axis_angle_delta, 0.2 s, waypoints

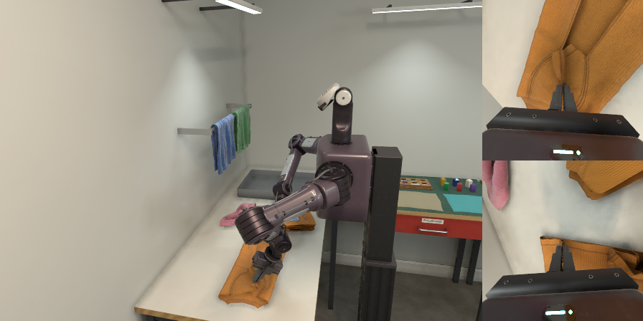R 406 -184 826, 53 0 -85, -85 0 -53, 2. L 355 153 829, 49 0 -87, -82 -34 -46, 4. Base. Camera 73 1306 1713, 26 -92 -31, -96 -26 -4

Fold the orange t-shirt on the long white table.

right position: -0.8 0.0 0.0; rotation: 0.38 -0.91 0.15 0.1; gripper: 0.1
left position: -0.2 0.1 0.1; rotation: 0.03 1.00 0.00 0.6; gripper: 0.2
